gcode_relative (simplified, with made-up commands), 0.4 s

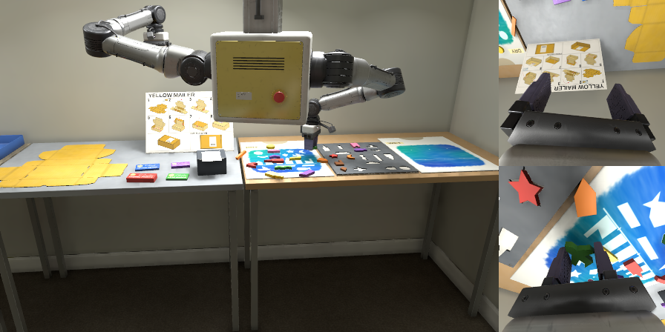R 409 -158 66, 0 0 -100, -94 33 0, 39. L 366 515 446, 0 0 -100, 0 100 0, 94. Base. Camera -1267 -189 613, 92 17 -36, 18 -98 -1

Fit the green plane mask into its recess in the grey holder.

T1 G91 G1 X-43.0 Y-82.0 Z1.5 A0.0 B0.0 C0.0 S33.6
